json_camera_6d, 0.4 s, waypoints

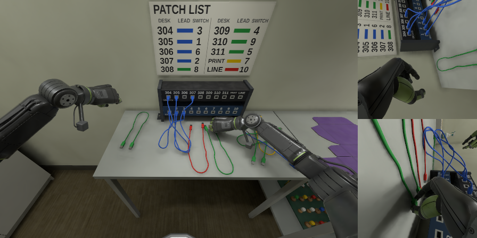R 198 50 749, -10 7 99, -99 9 -11, 3, tips 15 34 125, 15 61 125, 6 43 74, -10 40 66, -22 40 59. L -298 -68 591, -32 11 94, -89 31 -34, 15, tips 15 -26 124, 15 -68 125, 7 -43 74, -10 -40 66, -22 -39 59. Base. Head 0 42. Camera 1349, 0 -75 -67
{"right": {"position": [0.198, 0.050, 0.749], "rotation": [0.098, 0.994, -0.056, -0.990, 0.092, -0.109], "gripper": 0.003, "thumb": [0.015, 0.034, 0.125], "index": [0.015, 0.061, 0.125], "middle": [0.006, 0.043, 0.074], "ring": [-0.010, 0.040, 0.066], "little": [-0.022, 0.040, 0.059]}, "left": {"position": [-0.298, -0.068, 0.591], "rotation": [0.329, 0.944, 0.005, -0.889, 0.311, -0.336], "gripper": 0.015, "thumb": [0.015, -0.026, 0.124], "index": [0.015, -0.068, 0.125], "middle": [0.007, -0.043, 0.074], "ring": [-0.010, -0.040, 0.066], "little": [-0.022, -0.039, 0.059]}, "base": [0.000, 0.000, 0.000], "head": [0.000, 0.726]}

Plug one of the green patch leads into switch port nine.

{"right": {"position": [0.198, 0.050, 0.749], "rotation": [0.098, 0.994, -0.056, -0.990, 0.091, -0.109], "gripper": 0.000, "thumb": [0.017, 0.053, 0.118], "index": [0.018, 0.043, 0.119], "middle": [0.006, 0.043, 0.071], "ring": [-0.010, 0.040, 0.063], "little": [-0.021, 0.040, 0.057]}, "left": {"position": [-0.298, -0.068, 0.591], "rotation": [0.329, 0.944, 0.005, -0.889, 0.311, -0.336], "gripper": 0.015, "thumb": [0.015, -0.025, 0.124], "index": [0.015, -0.068, 0.125], "middle": [0.007, -0.044, 0.073], "ring": [-0.010, -0.040, 0.066], "little": [-0.021, -0.039, 0.058]}, "base": [0.000, 0.000, 0.000], "head": [0.000, 0.726]}
